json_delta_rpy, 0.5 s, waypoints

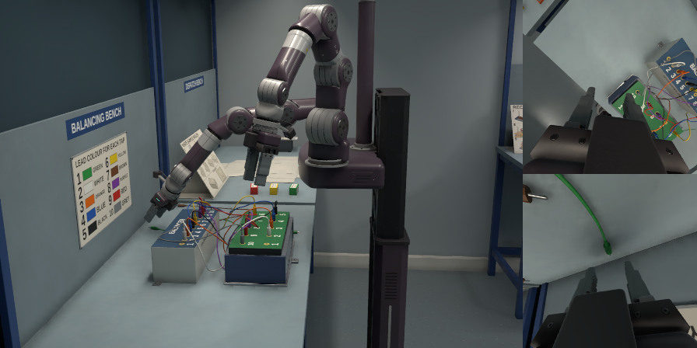R 693 -88 55, 58 -25 -77, 39 92 -1, 49. L 247 445 338, 21 14 -97, 58 -82 1, 50. Base. Camera 72 1825 696, 11 -96 -24, -99 -11 -2

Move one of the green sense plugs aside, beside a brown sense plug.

{"right": {"position": {"x": 1.4, "y": 2.6, "z": -5.4}, "rotation": {"roll": -0.1, "pitch": -0.4, "yaw": 0.0}, "grip": 0.25}, "left": {"position": {"x": 0.2, "y": -0.1, "z": -0.1}}, "base": {"forward": 0.1, "left": 0.1, "turn_left": 0.0}}
